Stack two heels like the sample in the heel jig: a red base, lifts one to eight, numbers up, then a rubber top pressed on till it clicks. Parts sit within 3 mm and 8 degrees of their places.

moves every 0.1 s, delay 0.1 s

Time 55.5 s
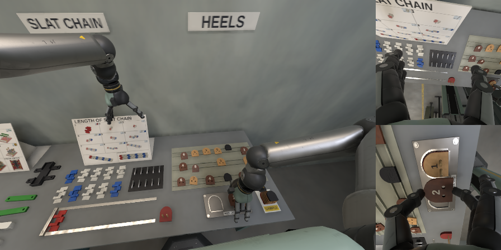C544 R556666295500600500510500401051t500465645i523582644m500533646r477582644e621559299 L426600365500600499599500513126t500576645i523426647m500426647r477426647e406515294

hold
R505499500
R510500501500499500500
R515501502
R518501502500499500500e516504478
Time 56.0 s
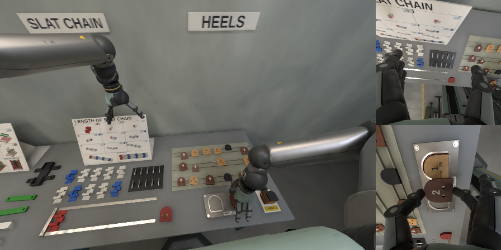C544 R558666295499600500511500401051t500465645i523582644m500533646r477582644e624559296 L426600365500600499599500513126t500576645i523426647m500426647r477426647e406515294

R516501502e515506479
R513501500e510504484
R506502500e503503493
R501502500
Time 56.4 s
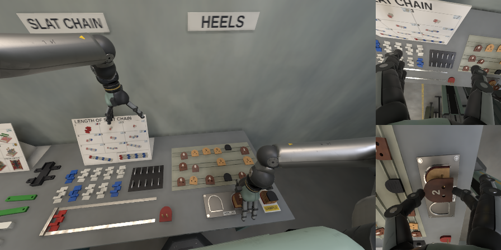C544 R565667296499600500512500401051t500465645i523582644m500533646r477582644e630561288 L426599366500600499599500513126t500576645i523426647m500426647r477426647e406515294

R499503499
R500503499
R500503499
R500503499
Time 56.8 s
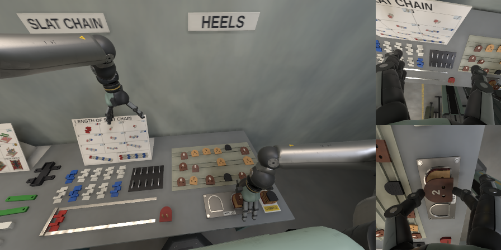C544 R565668296499600500512500401051t500465645i523582644m500533646r477582644e630562287 L426600366500600499599500513126t500576645i523426647m500426647r477426647e406515294

hold
hold
hold
R499504499
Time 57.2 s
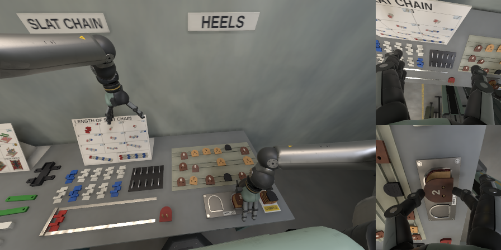C544 R565669296499600500512500401051t500465645i523582644m500533646r477582644e630562287 L426600366500600499599500513126t500576645i523426647m500426647r477426647e406515294

R499510499
R499515499
R500517499
R500514499
